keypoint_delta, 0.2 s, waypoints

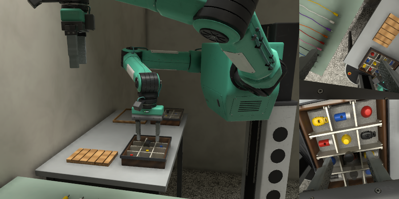R -9 347 879, 0 100 0, -98 0 19, 60. L -181 45 642, 0 100 0, -10 0 99, 110. Camera 419, 0 22 97, 100 1 0

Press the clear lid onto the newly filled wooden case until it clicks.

R508456498500500500500501500 L500500500499500499502500499
